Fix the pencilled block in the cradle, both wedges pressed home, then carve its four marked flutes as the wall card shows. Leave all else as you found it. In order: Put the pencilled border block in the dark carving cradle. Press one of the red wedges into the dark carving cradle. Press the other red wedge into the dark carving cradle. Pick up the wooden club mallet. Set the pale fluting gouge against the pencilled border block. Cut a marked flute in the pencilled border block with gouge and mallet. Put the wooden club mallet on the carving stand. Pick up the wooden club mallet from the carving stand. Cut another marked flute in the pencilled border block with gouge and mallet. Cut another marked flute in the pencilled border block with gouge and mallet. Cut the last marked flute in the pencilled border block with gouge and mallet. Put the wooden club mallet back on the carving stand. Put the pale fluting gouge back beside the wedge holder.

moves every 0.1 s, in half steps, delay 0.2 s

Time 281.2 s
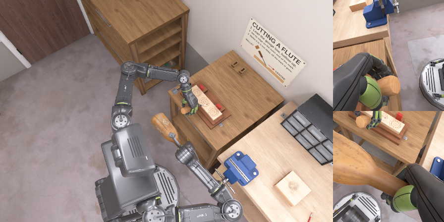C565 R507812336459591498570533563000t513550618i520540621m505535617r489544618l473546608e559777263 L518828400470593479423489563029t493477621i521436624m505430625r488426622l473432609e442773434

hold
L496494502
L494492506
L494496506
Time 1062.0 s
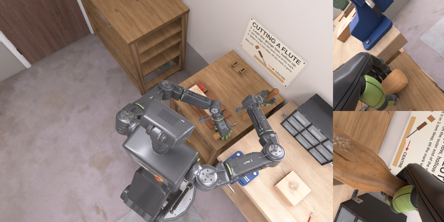C565 R638817408582555482508520598000t514547620i521550625m504544623r488547622l473549609e608767319 L571854372505600502451501587037t515482624i521429625m504432626r488433622l473429609e489792416

Lt504462486i499521493m500510496r500505498
Lt504462486i500523492m501511496r500506498l500502500
Lm501512496
Lt503463486
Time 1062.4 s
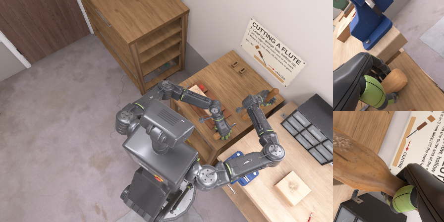C565 R638817408582555482508520598000t514547620i521550625m504544623r488547622l473549609e608767319 L571854373505600502451501587032t515478624i520430626m504432625r487436622l473435609e489792416

Lm500511496
hold
hold
R496492500 L495490498499498498500
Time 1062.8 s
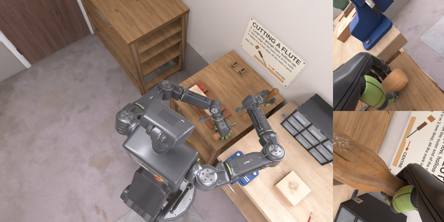C565 R638817408582555482508520598000t514547620i521550625m504544623r488547622l473549609e608767319 L571854373505600502450501587032t516479624i522431626m504433625r487437621l473437609e489792416

R497490499 L492478498497496499500
R501482502500498504500 L490456499497492499500
R506476506498496508500 L487440498498490501500
R514474509493494513500t508536476i496467480m502489494 L485428497496486500500
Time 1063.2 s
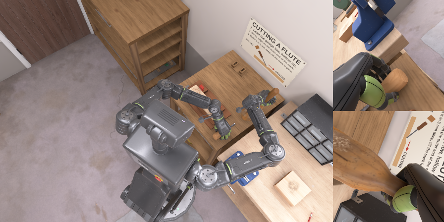C565 R638816408582555482508521598000t514547620i521550625m504544623r488547622l473549609e608767319 L570851372505600501449502586032t516479624i522431626m504432625r487437621l473437609e488791417

R521472514492492518500 L483428498494482501500t502463486i498523492r501504499e484460525
R530470518490490524500 L485434501492478502500
R531472520487488527500 L487448505492474502500
R522474511486486528500e488480529 L489460508489468501500
